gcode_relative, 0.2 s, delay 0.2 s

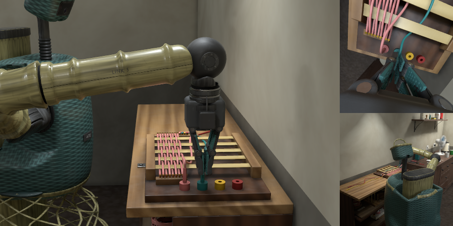R 740 -478 85, 0 2 -100, 94 35 1, 4. Base. Camera 925 -1334 432, -28 92 -26, 96 29 0

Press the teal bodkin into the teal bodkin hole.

G91 G1 X-1.1 Y1.3 Z17.1 A0.0 B0.0 C0.0 S0.0
